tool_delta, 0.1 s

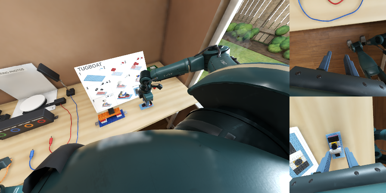R 7 525 382, 1 100 0, 39 0 -92, 41. L -399 484 -49, 1 100 1, 99 -2 11, 38. Base. Head -38 51. Camera 1352, 0 77 64, 100 0 0

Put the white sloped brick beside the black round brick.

R500500497500500500505 L500500500 B500500500
